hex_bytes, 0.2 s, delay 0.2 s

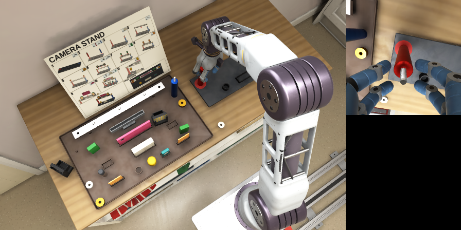R 134 959 526, 0 100 0, 70 0 71, 34, tips 18 -25 147, 18 25 147, -18 25 147, -18 -24 147. Camera 1097, 0 94 34, 100 0 0

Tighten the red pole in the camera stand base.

80A85D8018078062BCBA9800800800800800800800800800800800800
